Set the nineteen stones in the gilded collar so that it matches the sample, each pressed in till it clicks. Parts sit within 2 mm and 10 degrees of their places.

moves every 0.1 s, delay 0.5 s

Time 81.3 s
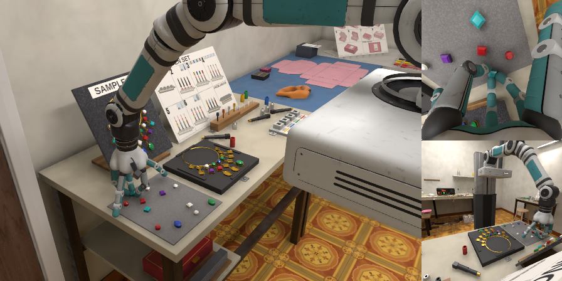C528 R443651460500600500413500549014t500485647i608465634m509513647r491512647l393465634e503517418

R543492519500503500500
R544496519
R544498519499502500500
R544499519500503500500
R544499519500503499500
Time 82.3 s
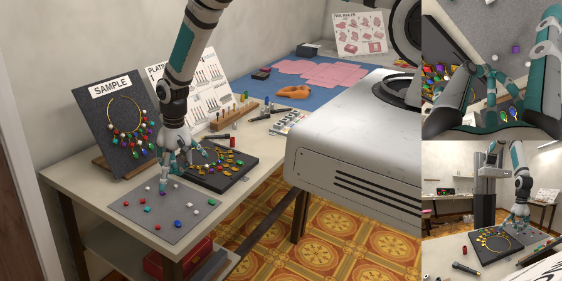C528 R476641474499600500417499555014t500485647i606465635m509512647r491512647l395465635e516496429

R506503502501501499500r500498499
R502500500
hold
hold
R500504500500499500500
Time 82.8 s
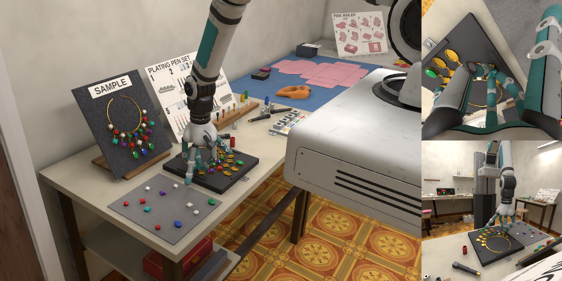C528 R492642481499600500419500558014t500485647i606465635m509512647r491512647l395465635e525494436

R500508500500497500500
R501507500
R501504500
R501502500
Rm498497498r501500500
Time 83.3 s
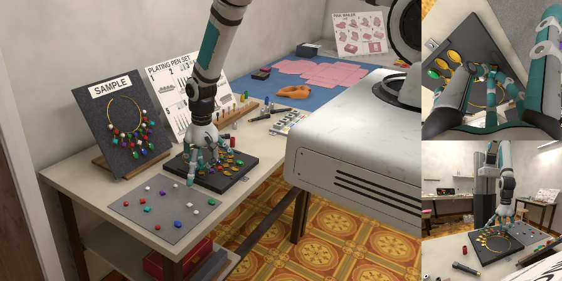C528 R493643482500600501419500559014t500485647i606465635m509512647r491511647l395465635e525494437

hold
hold
R500500500500499500500t500501499i501500499m499498499
R500499500500497500500t500500501i501500500m500500501r500499500
R501497499t500499500m500501500r499500500
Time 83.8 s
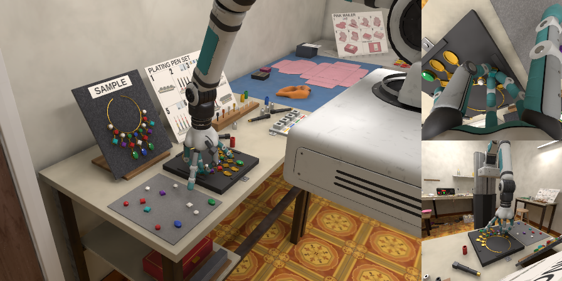C528 R493646482500600500418500557014t500485647i606465635m509512647r490511646l395465635e525497437

R501495499m501501500r499501500
R501492500t500499499i500499500
R501490500t500499500i500499500m501501500r499502500
R501492499t500497500i502499499m502502500r499503500l498499498
Ri504499497r499503500l495499496
Ri505499496l494498495
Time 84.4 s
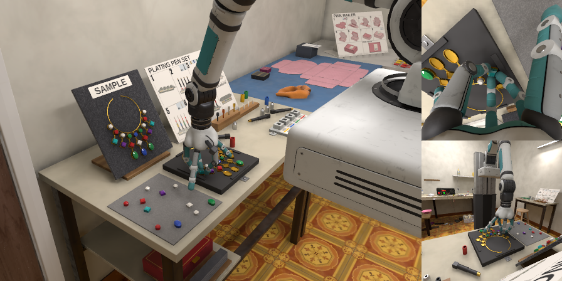C528 R493646482500600500416500555015t500484648i605466636m509513647r490511647l395465635e525497437

Ri505499496m500501500
Rt500503500i503499497m498498500r502499500l497499497
R500499500500498501500t500506500m496496500r504496500
R498498501500497501500m497495500
R498499501500496500500t500506500m496495500r503495500l499500499
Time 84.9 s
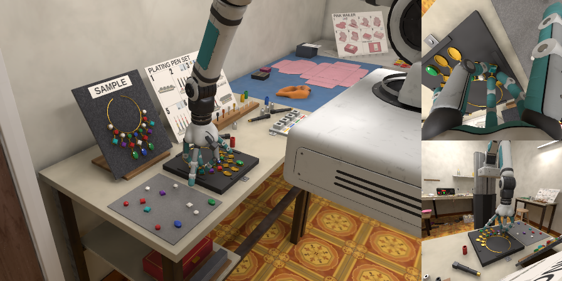C528 R493643482500600500416500555020t500481647i607465634m511514647r489514647l393465634e525494437

R499500500500496500500t500506500m496495500r503495500
R500500500500496500500t500506499m496495499r503495499
R500499501500496500500t500506499m495494501r504495499
R500499500500496500500t500505499m495494501r505494501
R500500500500496500500t500501499
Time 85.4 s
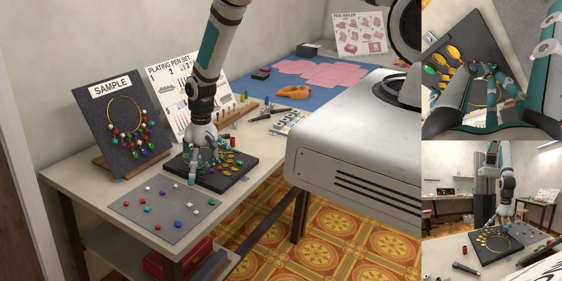C528 R492643482500600500415499552012t500486647i610464631m508511647r492512647l388463629e525494437

R500503500t500503499i501500499m495494497r505497497l503501503
R501506499t500504498i499500501m494494496r505497495l504501504
R501508499i499501501m494496497l505502504
R501510499i499501501l506502505
R500510499
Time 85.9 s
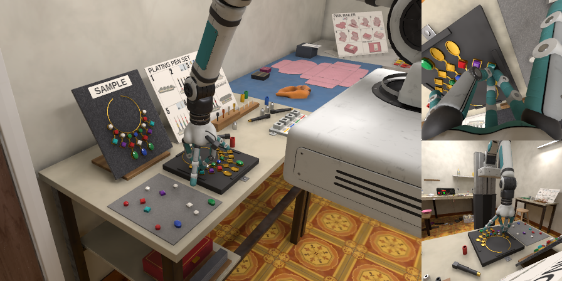C528 R492643482500600500411500545000t500494647i610464632m506506651r493506650l387463629e525495437

Ri499500501l503501503
R500502499i498500501
R500494500i499500501
R499490502l499500499
R497488504i498501501l498499498
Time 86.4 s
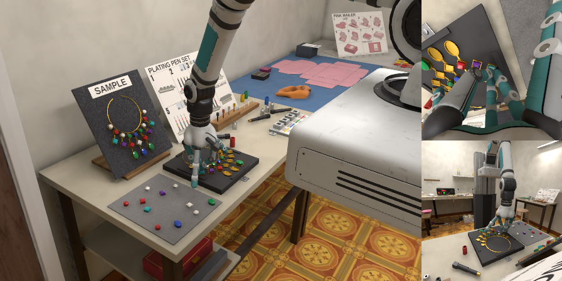C528 R492644482500600500410500544000t500496645i608465633m506506651r493507648l393465634e524497437

R498492503i500501500
Ri500500499l501500500
Ri498500501l502501502
Rl502501502
R500499499t500502499r504497497
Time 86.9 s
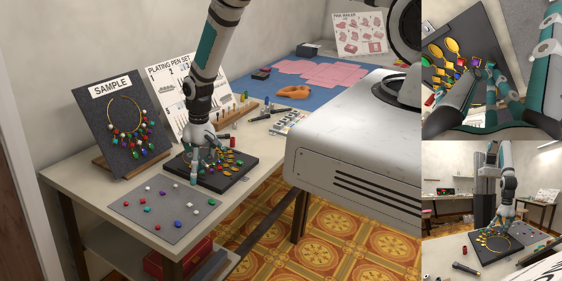C528 R491642483500600500410500544000t500495646i608465634m506505651r493506648l395466636e525495437

R497499496t500498500i501500499m498499498r502500498l499500499
R493499493t500489501i506498496m503507498r496508500l495498495
R486499487t500486501i507498494m507512498r495510499l493497493
R478499480t500486500i507498494m507512497r494511499l493497494
R471499474i503499497m506509498
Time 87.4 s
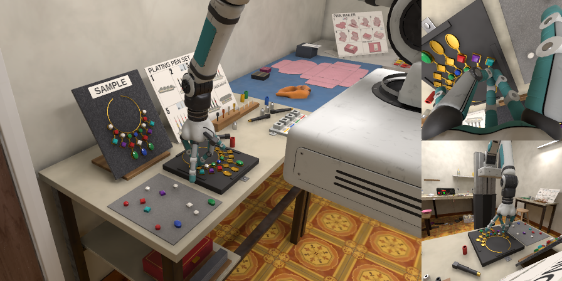C528 R490641484500600500410500544000t500495646i604466636m506505651r493506648l395466636e525494437

R466499470
R463499467
R463500467i503499497
R463502468
R464504469
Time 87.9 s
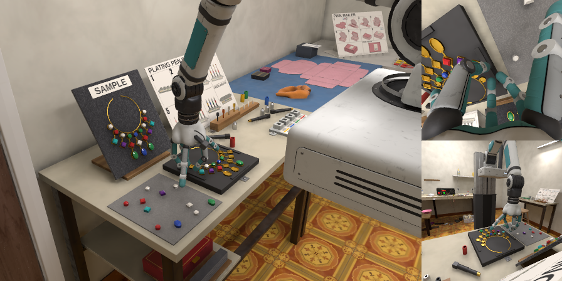C528 R482641477500600500410500544022t500480647i609464632m511515647r488515646l388463630e521494433

R469509472
R476513478
R485514487500499501500
R493512493
R498506497
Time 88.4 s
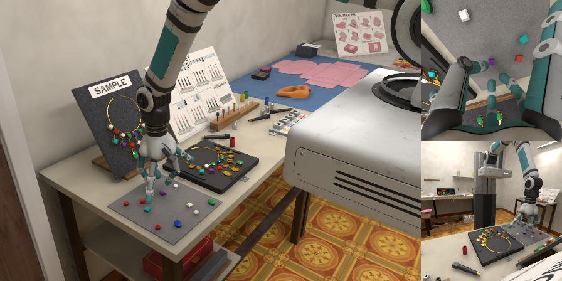C528 R461642460500600500410500544029t500478646i611464631m513518646r486518646l387463629e509496423

hold
hold
hold
R502504501t500503500m498498500r502498500
R502509501t500505500m497496500r504495500
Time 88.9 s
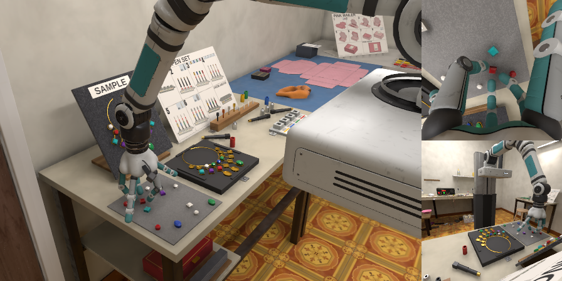C528 R451649451500600500410500543029t500478646i611464631m513518646r486518646l388463629e503504416

R502508500i502500498r506493500
R501504500t500505500m497496500r503496500
Rt500505500m497496500r503496500
Rt500501500i502499498m499500500r501499500
Rt500502499i501499499m498498499r502498499l501501501
Ri500499500l502501502
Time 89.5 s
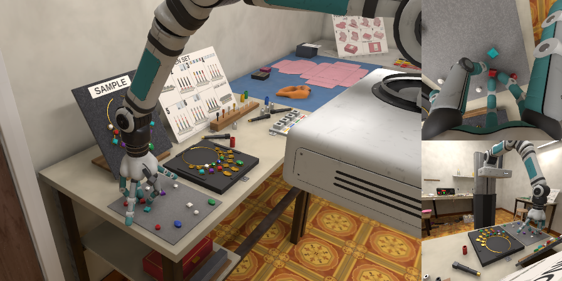C528 R452651451500600500410500543022t500481646i611464631m512516647r489516647l388463629e502506416

Rt500503499i499500501m498498499r502498499l503501502
Rl503501502
R502496500l503501503
R503489500t500502499i499501501l503501503
R506482504500496500500r501498499
R512480508500491500500l501500500
R521482515500487500500
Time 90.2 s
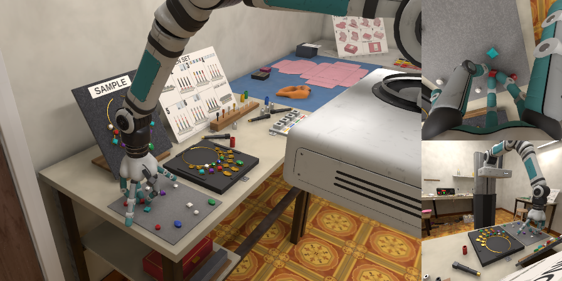C528 R451651451500600500410500543015t500484646i610464632m510513647r492512647l390464632e502507417

R528486520499484500500i499500501m499498499l500501500
R532491523499482500500
R533495524500482500500
R533498525501482500500i500500499r502498499l501500501
R533498525500482500500
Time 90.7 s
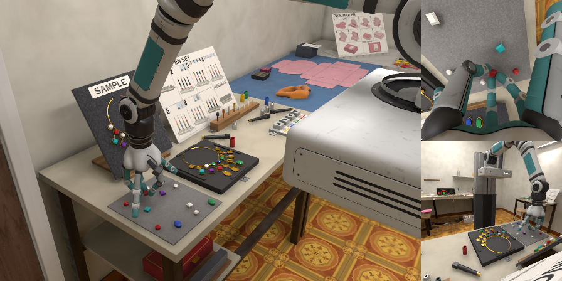C528 R455644454500600500406500535014t500485646i609465633m509513647r491512647l394465635e504501417

R534499524500482499500
R534499524500483499500
R533500524500483500500
R533499524501482500500
R533499524501482500500
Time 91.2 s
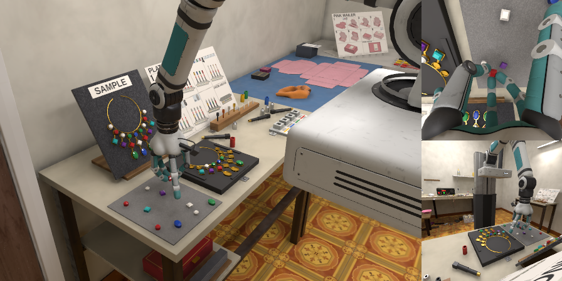C528 R472641467499600500400499502014t500485646i607465634m509513647r492511647l394466635e513494426

R533499524500482500500
R533499525500482500500
R533499525500483500500
R532499523500483500500
R531500521501482500500
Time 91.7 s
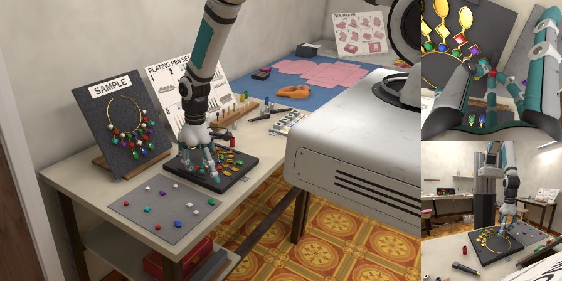C528 R490641480500600500405500468014t500485647i604466637m510513647r492511647l394466635e523493435

R526501518501482499500
R520502514500483499500
R513503509500485500500
R508504506501489500500
R504503502501494500500
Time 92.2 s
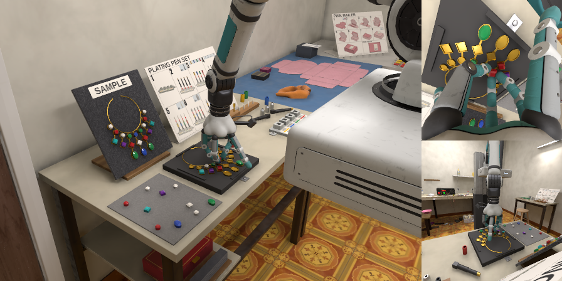C528 R507641493499600499421499439014t500485647i604466637m510513647r492511647l394466635e534494442

hold
hold
hold
hold
hold
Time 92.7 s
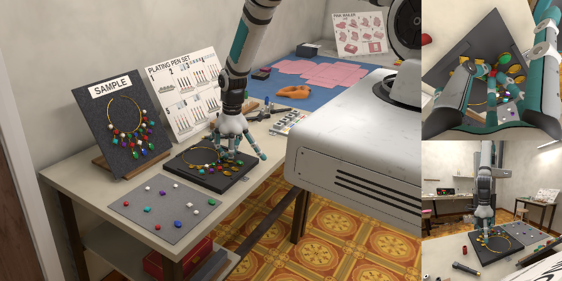C528 R516643500500600500440500420014t500485647i604466637m510513647r492511647l394466635e540497446

R500499498
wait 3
R499503500500499500500
R499507500
R499506499500499500500
R500503500
R500502499
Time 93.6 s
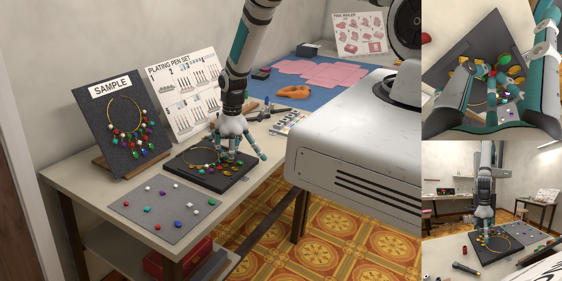C528 R516643499500600500441500419014t500485647i604466637m510513647r492511647l394466635e540497446

hold
hold
hold
R501500499500501500500t500501500i502499498m500499500r500499500
R501499499500502500500t500501500i501500500m500500501r500500501
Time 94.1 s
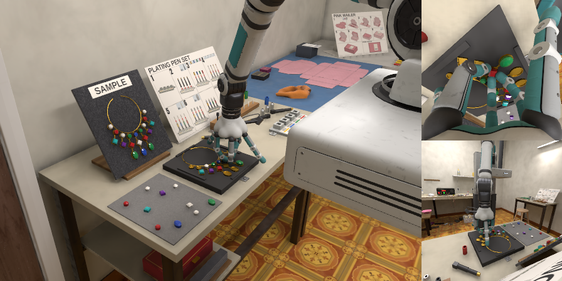C528 R515646499500600500442500419014t500485647i604466637m510512647r492511647l394466635e539500446

R501497499500502500500t500499500m500501500r500501500
R501496499m500501500r500501500
R501492499t500498499i501500500m501501499r499501499
R500489499t500498500m501502500r499501500
R500491500t500498500i502499498r498503500l498499498
Ri504498496r498503500l496499496
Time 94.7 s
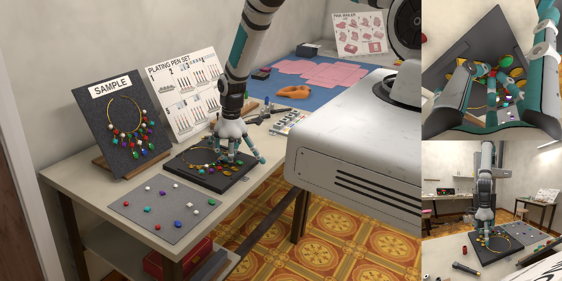C528 R515646499500600500441500419015t500484647i603466637m510513647r491511647l394466635e539500446

Ri507497494l495498495
Rl495498496
R501499499500501500500t500502500i507498493m498498500r501498500l496499497
R500498498500506500500t500505500m497496500r503496500
R499498498500511500500t500505500m497495500r503496500
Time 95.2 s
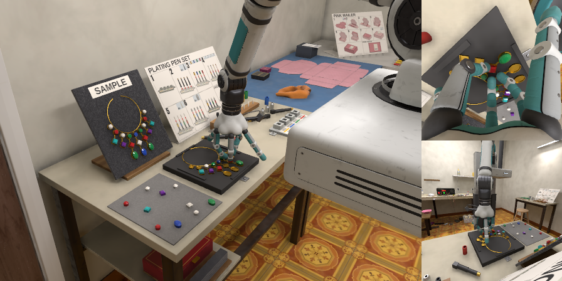C528 R515643499500600500440500420019t500482647i604466637m511514647r491513647l394466635e540497446

R499499498500513500500t500505500m496495500r503496500
R500500498500514500500t500505500m496495500r503495500
R499500498500514500500t500505500m496495499r503495500
R499499499500514500500t500505500m495494501r504495499
R500499499500513500500t500505500m495494501r506494501
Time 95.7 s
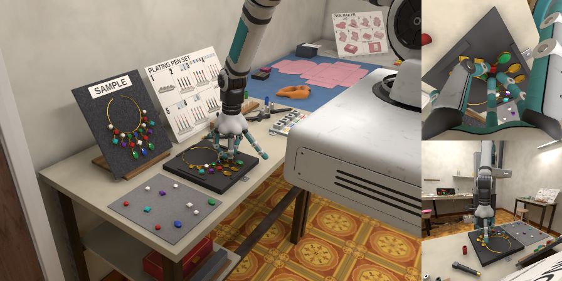C528 R515643499500600500437500422017t500483647i610464632m510513647r490514647l387464630e540496446

R500500499500512500500t500503499
R500503499500508500500t500503498i503499497m494494497r505496496l500499500
R501506500t500504498i501500499r505496496l502500501
R501508500l502501502
R500510499i500500499l502501502
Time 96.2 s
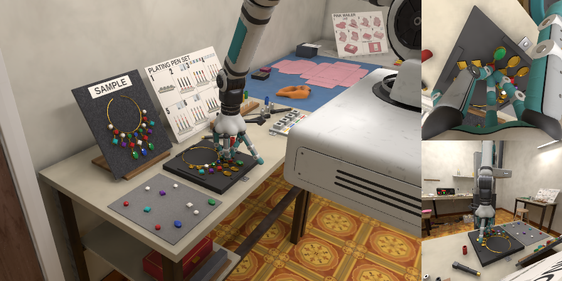C528 R514643499500600500419500441003t500491647i609465633m506507648r493508648l389464631e539497446

R500511499l504502503
R500509499i502499499l502501502
R500502498l501500501
R500495498l502500502
R497490499i500500499l501500500
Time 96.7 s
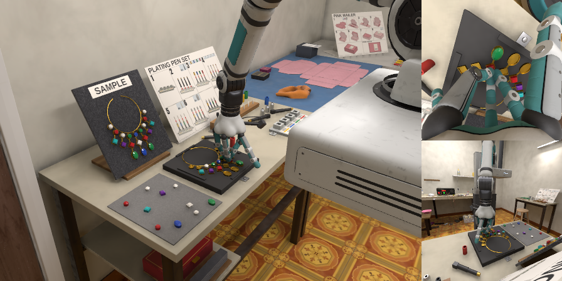C528 R514644499500600500413500451000t500495646i607465634m506505651r494506649l390464632e539498446

R494488499i498501502r505496497
R496492498i497501502l499500499
Ri497501502l502501502
Ri499500500
Ri499500500l503501502
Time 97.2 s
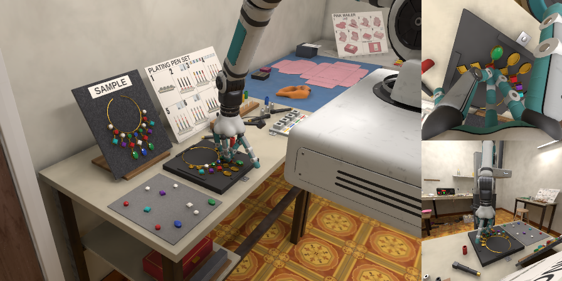C528 R514644498501600500413500451000t500494646i607465634m506505651r494506649l393465634e539498446

R500499499t500502499m494495497l501500500
R497499496500503500500t500498500i502499499m497499499r502500498l498499498
R491499493500506500500t500490501i506498496m500504498r497507499l493498495
R483499487501509500500t500487501i507498494m505511497r494511500l492497493
R474499481501511500500t500488500i507498494m506512498r496509498l494498494
